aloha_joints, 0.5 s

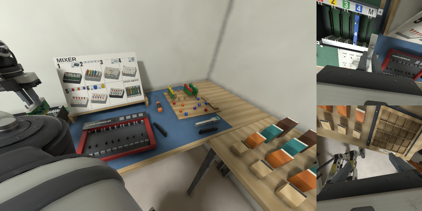R joints 31 101 -9 118 -71 104 -153, 296 -406 248, 0 0 -100, 0 -100 0, 110. L joints 77 126 -75 72 -83 100 8, 45 701 190, -3 -6 -100, 87 -49 1, 14. Torso joints 389. Base. Head 40 37. Camera 106 56 456, 61 51 -61, 64 -77 0
[1.337, 2.208, -1.313, 1.259, -1.445, 1.740, 0.133, 0.13, 0.535, 1.768, -0.164, 2.067, -1.233, 1.813, -2.673, 1.00, 0.389, 0.000, 0.000, 0.000, 0.699, 0.650]

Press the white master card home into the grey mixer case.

[1.386, 2.085, -1.466, 1.031, -1.464, 1.624, 0.004, 0.00, 0.541, 1.770, -0.176, 2.070, -1.235, 1.808, -2.674, 1.00, 0.391, 0.000, 0.000, 0.000, 0.699, 0.650]
